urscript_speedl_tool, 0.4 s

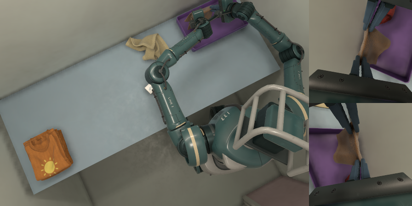R 305 1081 635, -49 72 49, -33 -67 66, 6. L 218 1081 593, -2 71 70, 33 67 -67, 8. Base. Camera 2061, 0 99 13, 100 0 0

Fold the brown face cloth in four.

speedl(in_tool([0.000, 0.000, 0.000, 0.00, 0.00, 0.00]), a=5) # right
rq_move(242) # right
speedl(in_tool([0.000, 0.000, 0.000, 0.00, 0.00, 0.00]), a=5) # left
rq_move(243) # left
set_base([0.000, 0.000, 0.000])
